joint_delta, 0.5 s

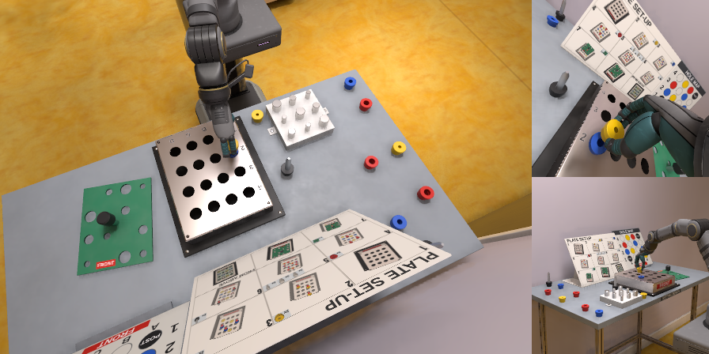R joints 13 29 -5 80 5 34 -4, 606 -150 109, 0 0 -100, 96 -28 0, 27, tips 12 20 104, 18 60 105, 3 60 104. Torso joints 493. Base. Camera 926 -187 660, -35 13 -93, 39 92 -1

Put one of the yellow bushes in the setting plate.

R548523496487519491476485t501507498i500494498m500500500
